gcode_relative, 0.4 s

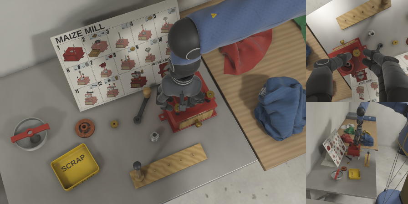R 600 -217 170, 0 0 -100, 56 83 0, 30, tips 0 -27 176, 15 26 178, -15 26 178. Base. Camera 249 66 1213, 35 -19 -92, -50 -86 -1

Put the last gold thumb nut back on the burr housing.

G91 G1 X30.3 Y57.5 Z3.0 A0.3 B0.0 C34.5 S30.9
